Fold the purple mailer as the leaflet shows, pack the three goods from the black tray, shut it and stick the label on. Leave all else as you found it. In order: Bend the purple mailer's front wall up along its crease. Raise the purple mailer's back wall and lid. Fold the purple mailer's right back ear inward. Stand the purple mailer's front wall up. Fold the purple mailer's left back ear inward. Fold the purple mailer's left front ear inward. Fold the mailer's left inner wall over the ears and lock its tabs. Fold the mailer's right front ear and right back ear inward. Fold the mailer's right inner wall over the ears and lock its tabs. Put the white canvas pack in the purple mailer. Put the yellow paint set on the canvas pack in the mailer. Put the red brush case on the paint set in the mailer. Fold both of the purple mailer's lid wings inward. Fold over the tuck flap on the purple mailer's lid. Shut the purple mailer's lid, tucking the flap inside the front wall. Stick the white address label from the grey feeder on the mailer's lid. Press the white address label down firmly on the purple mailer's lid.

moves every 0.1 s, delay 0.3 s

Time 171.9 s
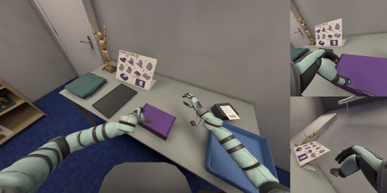C548 R569620351462558572485419557026t513520605i518558605m504559605e612608238 L503629325547586517525506403060t513497605i518424605m503425606e418605271 E500545

hold
hold
hold
hold
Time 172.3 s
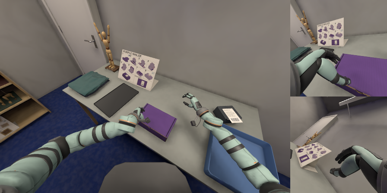C548 R569620351462558572485419557026t513520605i518558605m504559605e612608237 L503629325548586517525506403060t513497605i518424605m503425606e418605271 E500545

hold
hold
Re504497502
hold
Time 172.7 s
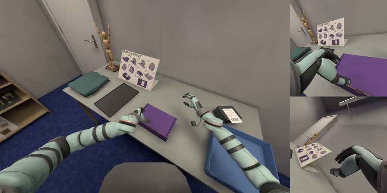C548 R569620351462558572485419557026t513520605i518558605m504559605e612608237 L504629325547586517525506403060t513497605i518424605m503425606e418605271 E500545

Re504496502
hold
Re504496502
hold
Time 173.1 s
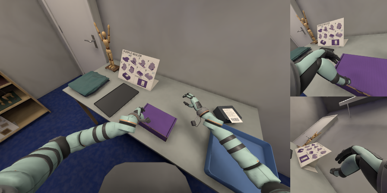C548 R569620351462558572485419557026t513520605i518558605m504559605e614607238 L504629325548586517525506403060t513497605i518424605m503425606e419605271 E500545

R499498499e505495503
Re507493504
Re508492505
R499498499e511488507
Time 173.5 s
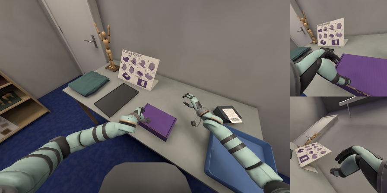C548 R569620351462558572485419557026t513520605i518558605m504559605e616606239 L504629325548586517525506403060t513497605i518424605m503425606e419605271 E500545

Re516482511
R499498499e521473517
Re523464523
Re519463524
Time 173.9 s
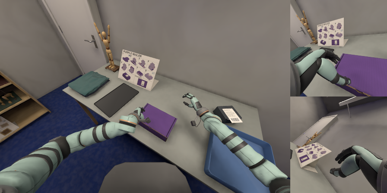C548 R569620351462558572485419557026t513520605i518558605m504559605e621600242 L504629325548586517525506403060t513497605i518424605m503425606e418605271 E500545

R500499499
hold
hold
R519500488500502499500e510488491 L499498504500505501500i499501500m500501500
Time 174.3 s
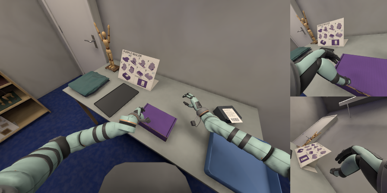C548 R569620351463558573485419557026t513520605i518558605m504559605e628587250 L504629325548586517525506403060t513497605i518424605m503425606e418605271 E500545

R539503477499504498500 L500498509500511503500t500495500i499506500m500507500
R545503474499505498500 L501498510500512504500t500489500i500511500m500512500
R545503474500505499500 L501498510500512504500i500511500m500512500
R545504474500505498500 L501498509500513503500t500490500i500511500m500513500
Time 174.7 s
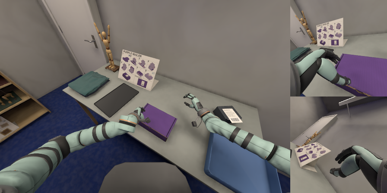C548 R576621347465558573485419557026t513520605i518558605m504559605e632582245 L504629326547587515520506402059t513497605i518425605m503425606e417602274 E500545

R545504474499505498500 L500498510500513503500t500490500i500512500m500513500
R544504474499505498500 L500498510501512503500t500490500i500512500m500506500
R544504474500505498500 L500498510501512503500t500489499i500506499m500506499e498480515
R545504474500505498500 L500498510500512504500t500497499i500503499
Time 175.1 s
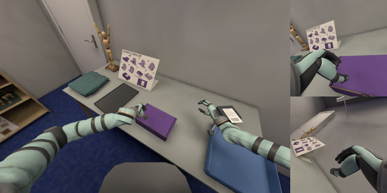C548 R597623336472560575488420559026t513520605i518558605m504559605e638571236 L504629331544590506500506400033t513485605i518438606m503441606e414594281 E500545

R545503474499505498500 L501498510500512504500t500490497i500508498m501507498
R545504475499506498500 L501499510500512503500t499498500i500501500m500501500
R545504475499506498500 L501498510500513503500t500493498i500503499m500502499
R544504474499505498500 L501498510500513503500t500503501i500497501m500498501
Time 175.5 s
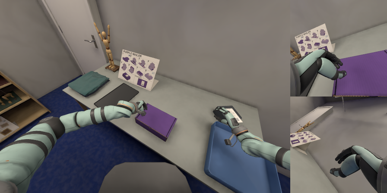C548 R617625325479562576490421561026t513520605i518558605m504559605e640562230 L505629336539592498481506402015t513476604i518447605m503448605e413586287 E500545

R544504474500505498500 L501498510500512503500t500498500i500501500m500501500
R545504474500506498500e500498496 L500498509500512504500t501491497i500507498m500503499
R544506476499506498500 L500498509500512504500t500500501i500499500m500499500
R539513486499505498500 L501498510500512503500t500503501i500497501
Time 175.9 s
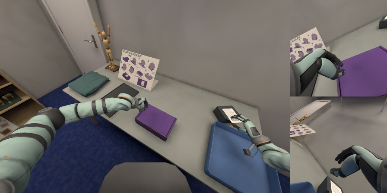C548 R638628314487563576493423563026t513520605i518558605m504559605e641559226 L505629340533594491462505408009t513472603i518450605m503450605e415578292 E500545

R532522499500504498500 L501498510500512503500t499506502i500495502
R518531516500503499500 L501499510501512504500
R504534527 L501499509501511504500
R498521520 L500498505500507502500
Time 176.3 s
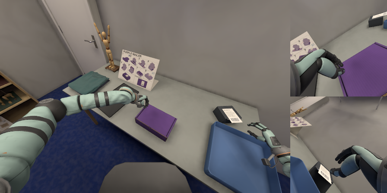C548 R657633307493564576495423564026t513520605i518558605m504559605e640566227 L506629345526595485445502416008t513471604i518450605m503449605e419571297 E500545

R497506507
R497499500
L499498498
hold
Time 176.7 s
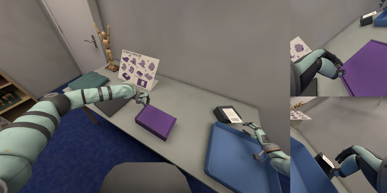C548 R660645315495564576496423564026t513520605i518558605m504559605e635578232 L506629348520596483434500424011t513473604i518449606m503449605e421569298 E500545

hold
hold
R499498501
hold
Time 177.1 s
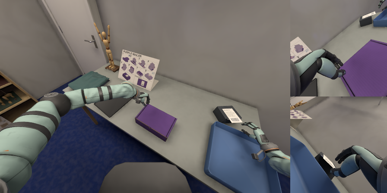C548 R660645315495564576496423564026t513520605i518558605m504559605e635578233 L506629348520597483434500424011t513473604i518449606m503449605e422569299 E500545

hold
hold
R499500507499500500500
R498502515497500500500
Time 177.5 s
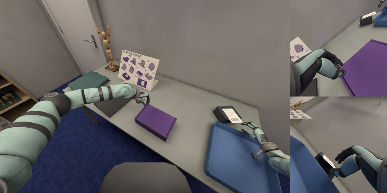C548 R660645315495564576496423564026t513520605i518558605m504559605e635579233 L506629348520597483435500424011t513473604i518449606m503449605e422569299 E500545

R498502517496500499500
R499501516497500499500
R498501513
R498501510
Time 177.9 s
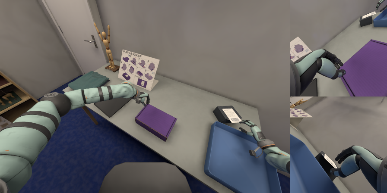C548 R660646321496567574496426567026t513520605i518558605m504559605e634580237 L506629348520597483435500424011t513473604i518449606m503449605e422569299 E500545

R499501510
R498501509
R498500505
hold
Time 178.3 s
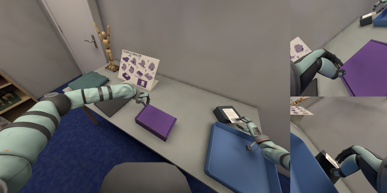C548 R660648327495568573496427568026t513520605i518558605m504559605e632583241 L506629348520597483435500424011t513473604i518449606m503449605e422569299 E500545

hold
Rt500504500i500498500m500497500
Rt500507500i500496500m500495500
Ri500496500m500495500
Rt500506500i500496500m500495500
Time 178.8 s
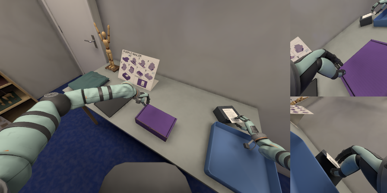C548 R659648328496568573496427568025t513520605i518558605m504558605e632584242 L506629348520597483435500424011t513473604i518449606m503449605e422569299 E500545

Rt500506500i500496500m500495500
Rt500506500i500496500m500495500
Rt500506500i500495500m500495500
Rt500506500i500495500m500495500
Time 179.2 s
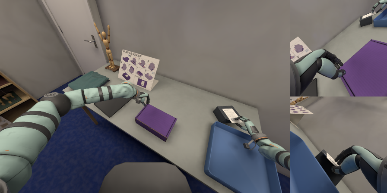C548 R659648328496568573496427568012t513528605i518553605m504552605e632584242 L506629348520597483435500424011t513473604i518449606m503449605e422569299 E500545

Rt500503499i500495500m500499499
Rt500501499i500495500
Rt500506498i500498499m500496498
Rt501510497i499496498m500496499
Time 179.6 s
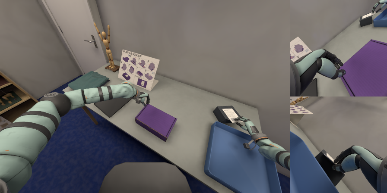C548 R659648328496568573496427568004t513532605i518548606m504549606e632584243 L506629348520597483435500424011t513473604i518449606m503449605e422569299 E500545

Rt501515495i499494497m500495499
Ri499493497m500494498
Rt501511496
Rt501509497i500492497m500493497
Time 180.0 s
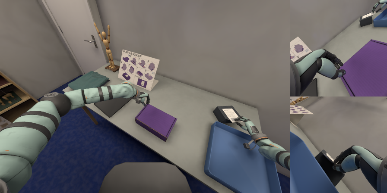C548 R659648328496568573496426568001t513535604i518548605m504549606e632583243 L506629348520597483435500424011t513473604i518449606m503449605e422569299 E500545

hold
hold
R500496497500500500500
R500491494502500500500
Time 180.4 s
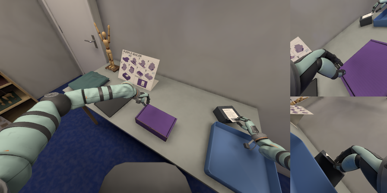C548 R660648328496568574496426567000t513536604i518548605m503549605e632584243 L507629348520597483435500424011t513473604i518449606m503449605e422569299 E500545

R500485490503500500500
R500481487504500500500
R499479488505500500500
R498477489505500500500
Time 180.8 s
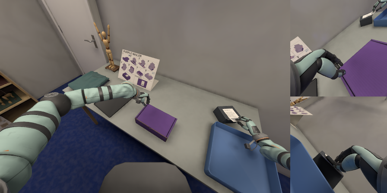C548 R659645326496566575496425566000t513538604i518546605m503546605e633581238 L506629348520597483435500424011t513473604i518449606m503449605e422569298 E500545

R499476489505500501500
R500475488506500501500e507483492
R500472486506499500500e507479491
R498471486505500500500
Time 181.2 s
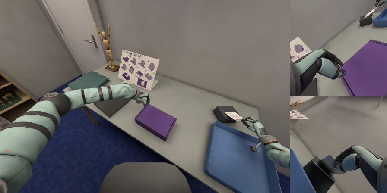C548 R660636322496560580497420560000t513537604i518546605m503546605e637574233 L506629348520597483435500424011t513473604i518449606m503449605e422569299 E500545

R486474489504502500500
R473480492504503500500
R462488497503504500500
R454495502501505500500
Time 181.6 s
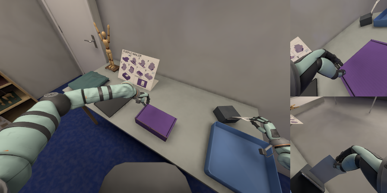C548 R658624316497554584498416554000t513537604i518546605m503546605e640563228 L506629348520597483435500424011t513473604i518449606m503449605e422569299 E500545

R450498504501506500500
R449498504501506500500
R450498503501506500500e497516496
R450498503501506499500
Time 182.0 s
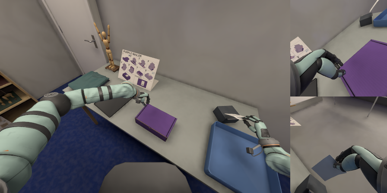C548 R639621316504552585502415552000t513537604i518546605m503546605e640561223 L506629348520597483435500424011t513473604i518449606m503449605e422569299 E500545

R450498504501506499500
R450497504501506499500
R450498503501506500500t501507498m500495498
R450498503501506500500
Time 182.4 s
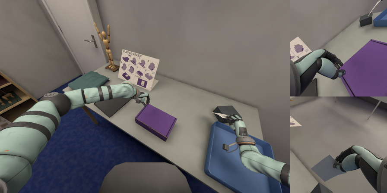C548 R617621318514551585507414551000t513537604i518546605m503546605e638571221 L506629348520597483435500424011t513473604i518449606m503449605e422569299 E500545

R450498503501506499500
R451498504501505499500
R451498504501505500500
R450499503501506500500e458543509
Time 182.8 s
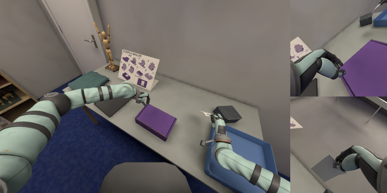C548 R595621320523550584512413548000t513537604i518546605m503545605e628592219 L506629348520597483435500424011t513473604i518449606m503449605e422569299 E500545

R450498503501506499500
R450498504500506499500
R450499504500506500500
R450499503501506500500
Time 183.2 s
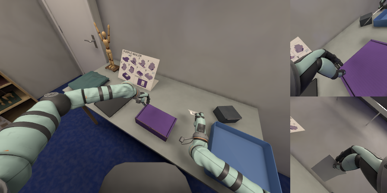C548 R574621321531549582516413546000t513537604i518546605m503545605e609611222 L507629348520597483435500424011t513473604i518449606m503449605e422569299 E500545

R451498503501506500500
R451498504501506500500
R451499504501506500500e446507514
R452499503501506500500e448502515
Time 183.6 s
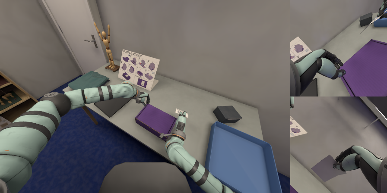C548 R552621323540548578521412543000t513537604i518546605m503545605e583623225 L507629348520597483435500424011t513473604i518449606m503449605e423569299 E500545

R455502503500506500500e453498516
R460506503500505500500e465496521
R476513501e486497521
R492518500e503499516
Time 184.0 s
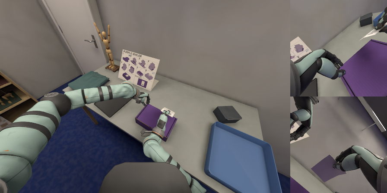C548 R531621324548547574525412540000t513537604i518546605m503545605e559625231 L507629348520597483435500424011t513473604i518449606m503449605e423569299 E500545

R501512499e506500509
R502503499500500501500
hold
hold
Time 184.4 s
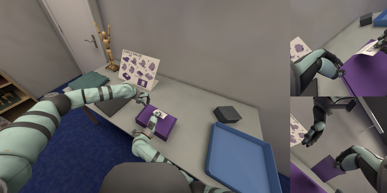C548 R524627325549547573525411539000t513537604i518546605m503545605e557624238 L507629348520596483435500424011t513473604i518449606m503449605e423569299 E500545

R501498499
hold
R500502498 L508500495t500506500i500494500m500494500
R498508496e504500507 L521502490500501500500t500507500i500493500m500493500
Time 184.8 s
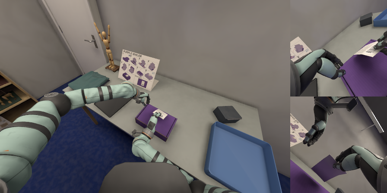C548 R525628325549547573526412539000t513537604i518546605m503545605e557624238 L507629348520596483435500424011t513473604i518449606m503449605e423569299 E500545

R498512494e506499512 L529503486500501501500m500494500
R498513494e505499511 L532503485
R497513494501500500500e501499508 L530504485500501501500
R497513493502500499500e497499503 L526507486
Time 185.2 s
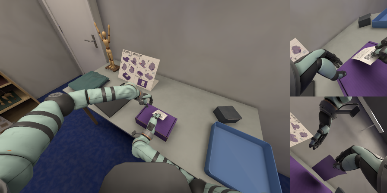C548 R524631324549547573526412539000t513537604i518546605m503545605e558624240 L514630345519597482434500425023t512478604i518443606m503443605e428571300 E500545

R496512493502500498500e496499503 L522508487
R495513493502500498500e497498508 L518511487500500500500
R496513494503500498500e497498511 L513514488
R497513496504500497500e495497512 L510515489
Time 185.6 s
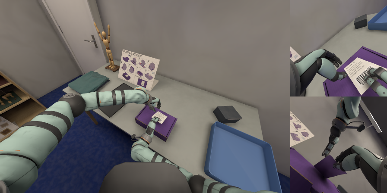C548 R522637321550544575524410536000t513537604i518546605m503545605e557623242 L526634339518597482433499426025t512479604i518442606m503442605e436574301 E500545

R498511497504500497500e495497509 L507512492
Re498498505 L503505496
R500499498
hold
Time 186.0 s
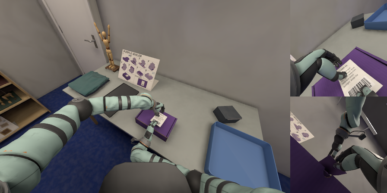C548 R521643319552537577520407531000t513537604i518546605m503545605e555622247 L531640335518597482433498425025t512479604i518442606m503442605e441578299 E500545

hold
hold
hold
R501499499 L501498499
hold
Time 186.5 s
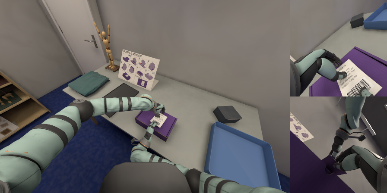C548 R521644319552537577520407531000t513537604i518546605m503545605e556622247 L531641335518597482433499426025t512479604i518442606m503442605e441579299 E500545

hold
L500498499
hold
Rt500506498i499495498m501497498 L500500499
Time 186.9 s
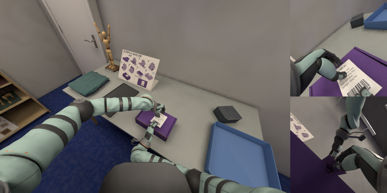C548 R521644319552537577520407531000t513537604i518546605m503545605e556622247 L531641335518597482433499425025t512479604i518442606m503442605e441579299 E500545

R500498499t500502499i500498499m500499499 L500506499
R501497500t500499500i500501500m500501500e502499505 L500512499
R501497500t500499500i500502500e504499507 L500511499
R501496500t500498500i500502500m500502500e503499506 L500507499
Rt500497500i500503500m500503500e502499504 L500506499
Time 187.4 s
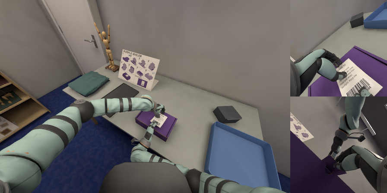C548 R521643319552537577520407531000t513536605i518546605m503546605e556622248 L531644335518597482433499426025t512479604i518442606m503442605e442580299 E500545

R501497500t500492500i500506500m500506500 L500505499
Rt500491499
R500498500499500501500t500491499i500503501 L499504498t500501500m500498502
R500498501494500504500i500500501m500501501 Lm500497503
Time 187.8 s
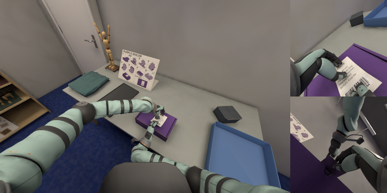C548 R521643320552537577520407531006t513531605i518550605m503549605e557622250 L532646335519597482433499426025t513480604i518442606m504443604e443582298 E500545

R501498501489500508500
R502499501487500509500
R502499502486500509500 Lm499496504
R502499502487500510500t500501500 Lm499495504
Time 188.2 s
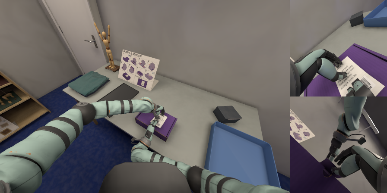C548 R521643320549547573526412539017t513523604i518553606m503552605e559622250 L532646335519597483433500426025t513480604i518442606m504443604e443582298 E500545

R502499501488500509500
R499498498492500505500t500502501
R496497494t499502501 Lm499494503
R494497491e495501496
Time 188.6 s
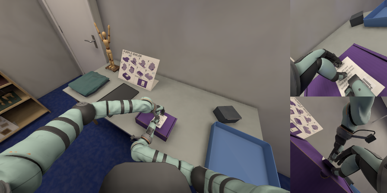C548 R522644321541567561537426556016t513523604i518552606m503552606e563622250 L532646335519597483433500426025t513480604i518442606m504443604e443582299 E500545

R493496490t499501500e495501496 Lm499492504
R494496492e496501497 Lm499489505
Lm499486505
Lm499484506
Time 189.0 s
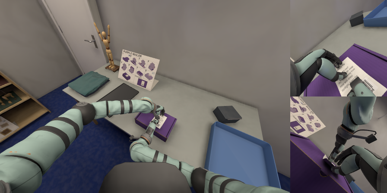C548 R520643318540570559538428558014t513526605i518552606m503552606e562623248 L531646335519597483433499426023t513480604i518442606m504448603e442582298 E500545

Lm499483505
R501500501 Lt500499500m499483505
Lm499482505
Lm499481505
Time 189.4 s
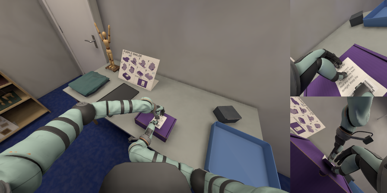C548 R520643318540569560538428558014t513526605i518552606m503552606e562623248 L532646335519597483433499426024t513481604i518442606m503447604e443582299 E500545

R499499497499500501500 Lm499480505
R497499494 Lm499479505
R496499493498500501500 Lm499478505
R496499494498500501500 Lm499477505
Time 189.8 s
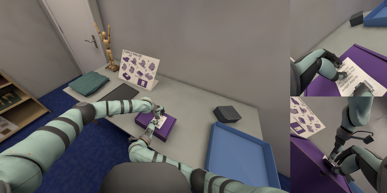C548 R519643317540570559539429558014t513526605i518552606m503552606e562623248 L532646335519597483433499425023t513480604i518442606m503446604e443582299 E500545

R498499497499500501500 Lm499477505
R500499499
Lm499477504
hold
